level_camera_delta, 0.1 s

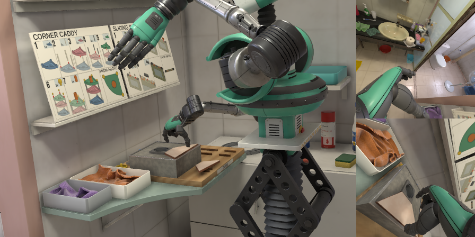R -40 489 1789, 11 88 47, -87 -14 47, 52, tips 15 1 124, 15 92 125, 6 43 74, -10 40 66, -22 39 59. L -151 75 1240, -65 57 51, 34 -38 86, 96, tips 15 12 123, 21 -106 124, 4 -106 125, -13 -107 122, -28 -104 102. Base. Camera 1472, -2 22 98, 100 7 0

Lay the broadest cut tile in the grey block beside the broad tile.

R501491502500501500505t500495500i500505500m500500500r500500500l501500499 L500500500 B500500500
